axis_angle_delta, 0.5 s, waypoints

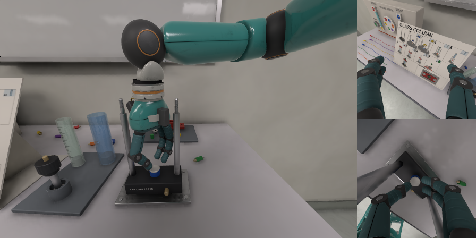R 397 -174 864, 1 -1 -100, 20 -98 1, 21, tips 0 -19 146, 12 18 147, -12 19 147. L 582 292 1103, 83 -14 -53, -17 -98 -1, 126, tips 0 75 145, 12 -74 147, -12 -74 147. Base. Head -41 21. Camera 178 -60 1059, 71 -61 -36, -65 -76 0

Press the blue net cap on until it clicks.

right position: 0.1 -0.5 -0.1; rotation: 0.64 0.76 -0.07 0.5; gripper: 0.7; thumb: 0.0 0.7 -0.1; index: 0.0 -0.7 -0.1; middle: 0.0 -0.6 -0.1
left position: 0.0 0.0 0.0
base: 0.0 0.0 0.0
head: 0.1 0.0
